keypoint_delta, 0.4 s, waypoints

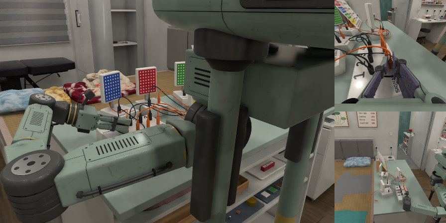R -140 345 780, 88 33 33, 36 -2 -93, 11. Base. Camera 1272, 0 36 93, 100 -1 0

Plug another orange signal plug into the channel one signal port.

R500510500502502490494503510 B500500500
